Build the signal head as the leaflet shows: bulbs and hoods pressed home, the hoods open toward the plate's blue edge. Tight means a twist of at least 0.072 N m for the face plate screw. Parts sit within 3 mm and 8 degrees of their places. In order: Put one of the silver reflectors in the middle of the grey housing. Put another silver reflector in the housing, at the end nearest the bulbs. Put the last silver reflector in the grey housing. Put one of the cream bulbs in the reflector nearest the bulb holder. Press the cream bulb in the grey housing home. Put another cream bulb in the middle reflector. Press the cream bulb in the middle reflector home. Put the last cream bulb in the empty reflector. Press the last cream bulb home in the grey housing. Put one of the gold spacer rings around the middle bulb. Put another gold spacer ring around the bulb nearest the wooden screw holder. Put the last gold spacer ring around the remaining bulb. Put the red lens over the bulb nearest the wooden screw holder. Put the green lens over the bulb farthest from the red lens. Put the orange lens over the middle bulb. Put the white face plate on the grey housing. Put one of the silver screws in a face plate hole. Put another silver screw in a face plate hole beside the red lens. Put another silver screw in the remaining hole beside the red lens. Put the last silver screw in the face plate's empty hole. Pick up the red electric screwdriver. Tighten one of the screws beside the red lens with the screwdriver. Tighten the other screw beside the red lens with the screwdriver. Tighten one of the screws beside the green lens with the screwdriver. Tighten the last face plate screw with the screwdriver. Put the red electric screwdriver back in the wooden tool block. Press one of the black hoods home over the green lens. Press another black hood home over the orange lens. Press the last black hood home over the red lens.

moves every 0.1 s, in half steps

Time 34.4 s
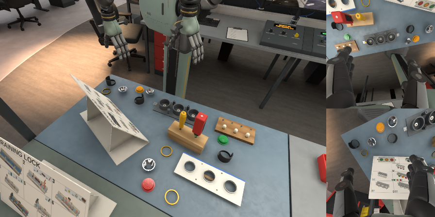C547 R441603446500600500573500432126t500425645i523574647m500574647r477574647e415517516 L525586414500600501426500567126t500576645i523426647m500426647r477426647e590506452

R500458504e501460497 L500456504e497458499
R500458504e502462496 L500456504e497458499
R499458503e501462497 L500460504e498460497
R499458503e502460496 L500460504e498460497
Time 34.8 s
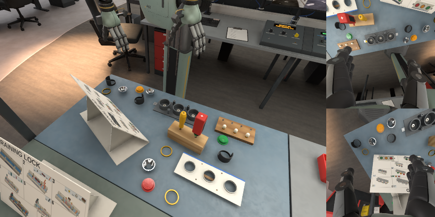C547 R441595446500600500573500432126t500425645i523574647m500574647r477574647e415508516 L525578414500600500426500567126t500576645i523426647m500426647r477426647e590497452

R499462503e501462497 L499462503e497460495
R500472504e498468494 L499470503e499464491
R500486504e498484494
R499496503e501496497 L499494503
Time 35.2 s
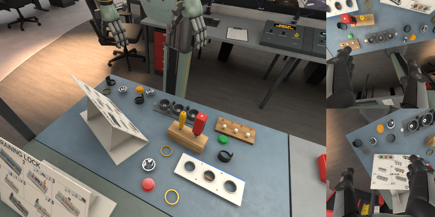C547 R441589446499600500573500432126t500425645i523574647m500574647r477574647e415501515 L525573414500600501426500567126t500576645i523426647m500426647r477426647e590490451

hold
hold
hold
L500498504
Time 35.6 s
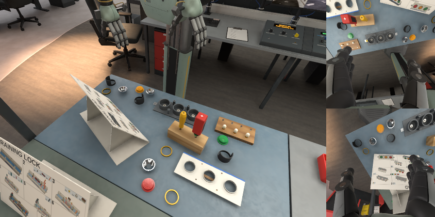C547 R441589446500600500573500432126t500425645i523574647m500574647r477574647e415501515 L525573414500600501426500567126t500576645i523426647m500426647r477426647e590490451

L502498503
L504498502499496503500
L507500500500492504500
L511502498500488504500
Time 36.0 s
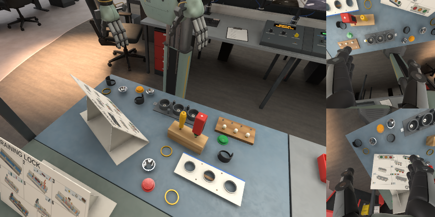C547 R441589446500600500573500432126t500425645i523574647m500574647r477574647e415501515 L526573414498600501423498564126t500576645i523426647m500426647r477426647e592491451

L512502497502486506500
L513504499503482508500e521516503
L515506498504480510500e525518506
L517508496504478510500
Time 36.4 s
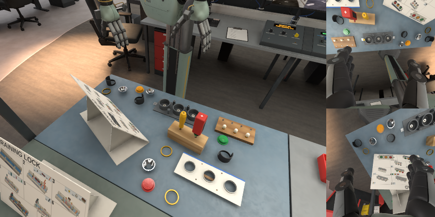C547 R441589446500600500573500432126t500425645i523574647m500574647r477574647e415501515 L529575412491600503416491553126t500576645i523426647m500426647r477426647e598495452

L517510496505474511500
L515514498508472512500
L513520499509472514500
L509524499510470515500
